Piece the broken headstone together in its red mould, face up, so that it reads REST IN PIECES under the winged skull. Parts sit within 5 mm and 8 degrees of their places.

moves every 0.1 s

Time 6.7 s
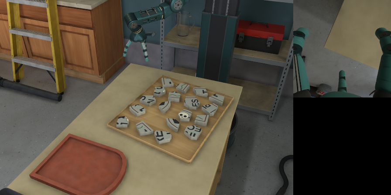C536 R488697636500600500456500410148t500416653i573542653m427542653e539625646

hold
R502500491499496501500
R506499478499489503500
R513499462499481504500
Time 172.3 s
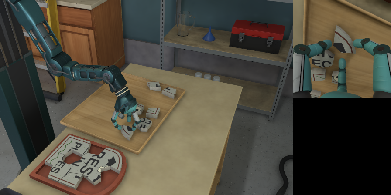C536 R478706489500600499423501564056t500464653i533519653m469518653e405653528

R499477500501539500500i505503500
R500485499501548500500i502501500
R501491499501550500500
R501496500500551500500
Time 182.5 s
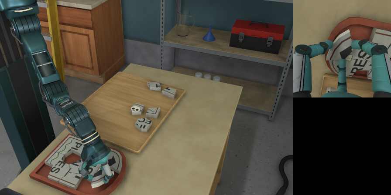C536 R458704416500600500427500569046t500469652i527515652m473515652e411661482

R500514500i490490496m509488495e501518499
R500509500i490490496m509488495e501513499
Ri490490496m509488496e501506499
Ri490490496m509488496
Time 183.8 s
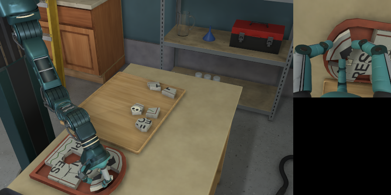C536 R457708415499600498431501573046t500469652i527516652m473515652e411668483

R500506501500501500500i491490496m509488495
R500507501i491490496m509488495
R500508500i491490496m509488495
R499510500i491490496m509488496
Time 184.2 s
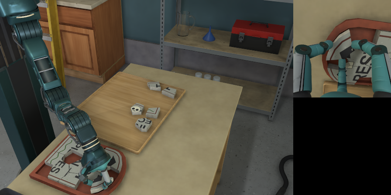C536 R457711416500600499432501573045t500469652i527516652m473515652e410669484

R499511500i491489496m509488496
R500508500i491489496m508488496
R500505500i491489496m509488496
Ri491489496m509488496
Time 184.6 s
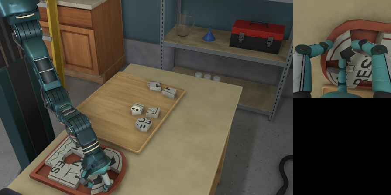C536 R456714416500600499432501573046t500469652i527516652m473515652e410670484

Ri491489496m509488496
Ri491489496m509488495
Ri491489496m509488495
R500499500i491489496m509488495
R500495500i491489496m509488496
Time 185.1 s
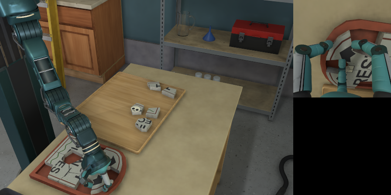C536 R456714416500600499432501573045t500469652i527516652m473515652e410670484

R500490500i491489496m508488496
R500487500i492489496m508488496
R500486500i492489496m509488496
R500487501i492489496m509488496
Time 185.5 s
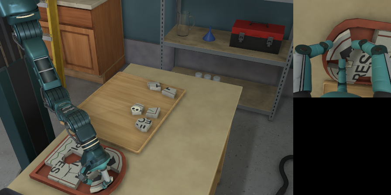C536 R456709416500600499432501573046t500469652i527516652m473515652e410669483

R501490500i492489496m509488496
Ri492489496m509488496
R500498500i492489496m509488496
Ri492489496m509488496
Ri492489496m509488495
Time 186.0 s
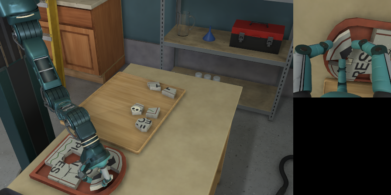C536 R457707416500600499432501573046t500469652i527516652m473515652e411668483

R500501500i492489496m509488495
R500502500i492489496m509488496
R500503500i492489496m508488496
R500504500i492489496m508488496
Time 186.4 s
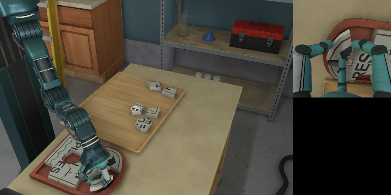C536 R457708416500600499432501573046t500469652i527516652m473515652e411668483

R500506500i492489496m509488496
R500507500i492489496m509488496
R500508500i492488496m509488496
R500510500i492488496m509488496
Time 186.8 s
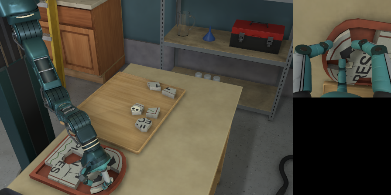C536 R457711416500600499432501573046t500469652i527516652m473515652e410669483

R499510501i492488496m509488496
R500508501i492488496m509488495
R500504500i492488496m509488495
R500502500i492488496m509488495
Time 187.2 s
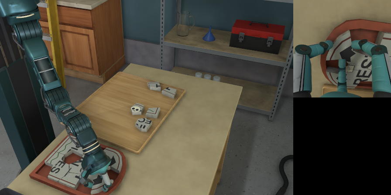C536 R456714416500600499432501573045t500469652i527516652m473515652e410670484

Ri492488496m509489496
Ri492488496m508489496
Ri492488496m509489496
Rt500507498i495493498m505493498
Rt500501500i499499500m501499500
R500499500t500499500i501500500m499500500
R500498500t500499500i501501500m499501500
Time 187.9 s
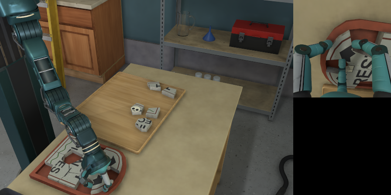C536 R456714416500600499432501573049t500467653i528516653m472516652e410670484

R501492501t500498500i502501500m498501500
R503478504500498500500t500498500i502501500
R509467514500492500500t500493500i506504500m494504500
R520468532500481500500t500489500i510506500m490506500
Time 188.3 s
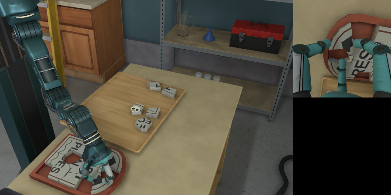C536 R459705420500600498426501567058t500462653i532519653m468518653e411669484

R530477549501472500500
R535489558501467501500
R536497561501465501500
R536500563501463501500
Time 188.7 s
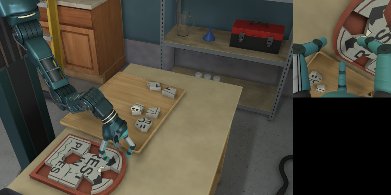C536 R473700444500600499403500526073t500455653i539523653m461522652e417672491

R535501564501463500500
R533500564501463500500
R532501565501462500500
R531501566501462500500
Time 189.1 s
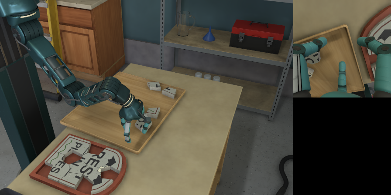C536 R487700471500600499404500471074t500455653i539523653m461522652e424674501

R529501566501463500500
R528500566501462500500
R527500566501462500500
R525501565501463501500
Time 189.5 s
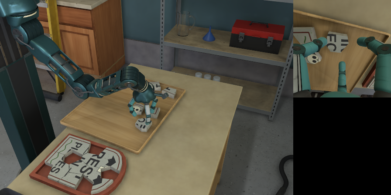C536 R499701498500600499433499425074t500455653i539523653m461522652e433672511

R523503561501465501500
R519508554501470500500
R514513543501477499500
R508516527501485500500
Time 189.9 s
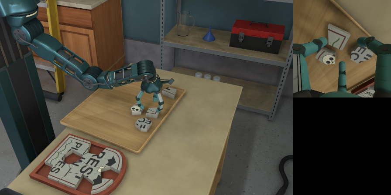C536 R506705519500600500468500405074t500455653i539523653m461522652e440668521

R505514514500491500500
R502508505
hold
hold
hold
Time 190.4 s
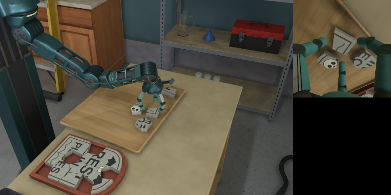C536 R507707522500600499473499404074t500455653i539523653m461522652e441667523

R500506498501501500500
R500512498
R500515499
R500513500
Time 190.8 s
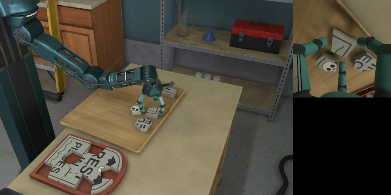C536 R507711521500600500472500404074t500455653i539523653m461522652e441668523

R500511500
R500508500
hold
hold
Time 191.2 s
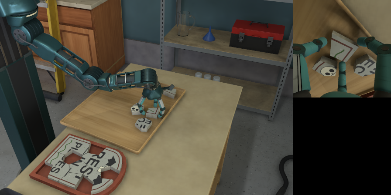C536 R507715521500600500472500404074t500455653i539523653m461522652e440669523

hold
Rt500505500i495497500m504498500
hold
Rt500505500m504498500
Rt500505500i495497500m504498500
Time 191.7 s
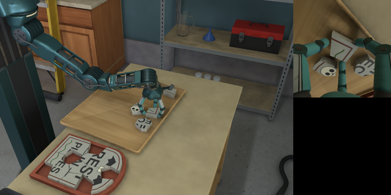C536 R507715521500600500472500404065t500459653i535520653m464521652e440669523

Rt500506500i495497500m504498500
Rt500506500i499500500m501500500
Rt500506500
Rt500504499i493496498m506497499
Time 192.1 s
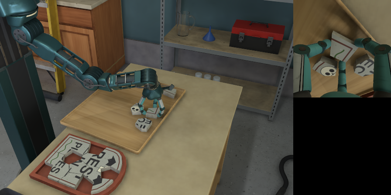C536 R507715521500600500472500404060t500465653i534520653m465520653e440669523

Rt500506498i487492496m512493497
Rt500508496i482490494m517491494
R499491499t500508497i484491495m516491495
R499475499i484491495m516492495
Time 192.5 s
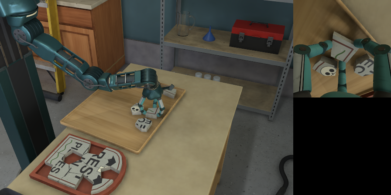C536 R507714521500600500472500404055t500468651i532519652m467519652e440669523

R493465487500505500500i483492495m515492496
R482467468500512500500i483492495m516492496
R471477452500518500500i483492495m516493496
R466488444501522499500i483492495m516493495
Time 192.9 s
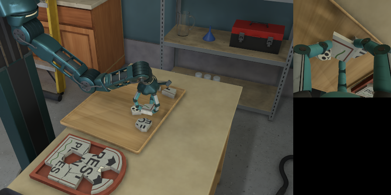C536 R500701510500600500458500409055t500468651i532519652m467519652e437670516

R462496441501524499500i483492495m516493495
R460499443500524499500i483493495m516493495
R457499445500525499500i483493495m516493495
R455499448500525499500i483493495m516493495
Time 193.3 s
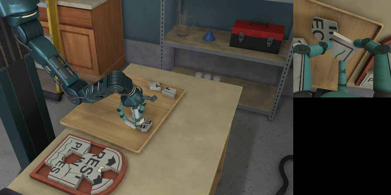C536 R484700486503600501429502429055t500468651i532519652m467519652e424678506

R452500449500524500500i483493495m516494495
R449500452500524501500i483493495m516494495
R447500455500524501500i483494495m516494495
R446500457499524501500i483494495m516494495
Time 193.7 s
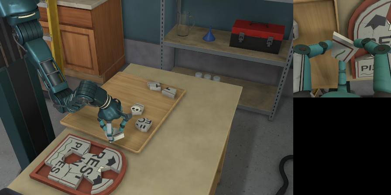C536 R463700465503600500409503458055t500468651i532519652m467519652e411682498

R444501460500524501500i483494495m517494495
R442500463500525501500i483494495m517495495
R440500465500525501500i483494495m517495495
R438500468500524502500t500506498i483494495m517495495
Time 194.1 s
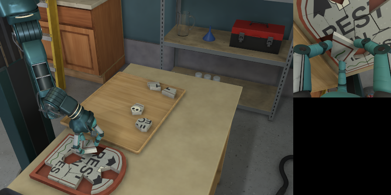C536 R438700449503600499400503493055t500468651i532519652m467519652e397686493

R437501472501524502500i483494495m517495495
R438502476501524502500i482495495m517495495
R442504479501523502500i483495495m517495495
R449506482500520501500i483495495m517495495
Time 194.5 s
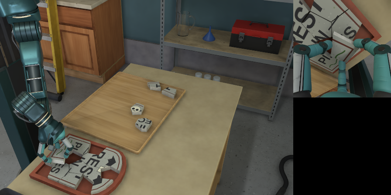C536 R412701439501600501404500528055t500468651i532519652m467519652e384687491

R462511487500515501500i482495495m517495496
R476517492500510501500i482495495m517496496
R488515496499505501500i482495495m517496495
R496508499t500505499i482495495m518495495
